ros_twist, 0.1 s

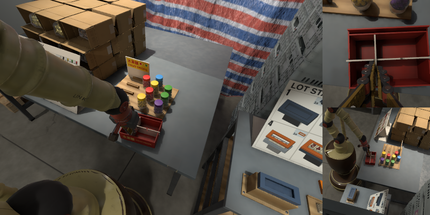R 382 54 54, 25 7 -97, 28 -96 0, 2. Base. Camera 136 -225 632, 57 33 -76, 54 -84 4

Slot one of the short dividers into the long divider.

twist: {linear: {x: 0.001, y: 0.000, z: -0.010}, angular: {x: 0.00, y: 0.00, z: 0.00}}
gripper: {position: 0.012}
cmd_vel: {linear: {x: 0.000, y: 0.000}, angular: {z: 0.00}}
